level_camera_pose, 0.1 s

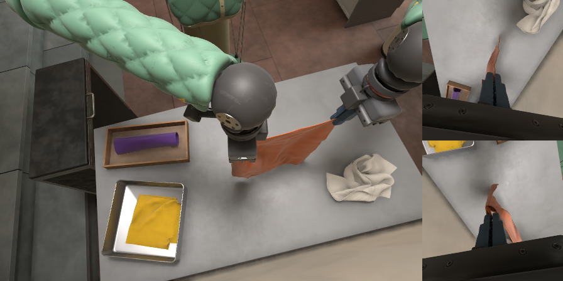R 15 481 163, 0 100 0, 1 0 100, 3. L 243 509 234, -21 98 -4, 23 0 -97, 2. Base. Camera 830, -9 93 35, 99 10 0
R504620291500600500501500600003 L561627309479598496523500403002 B500500500

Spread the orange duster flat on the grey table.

R504622287500600500502500600006 L563625302493600498522500403000
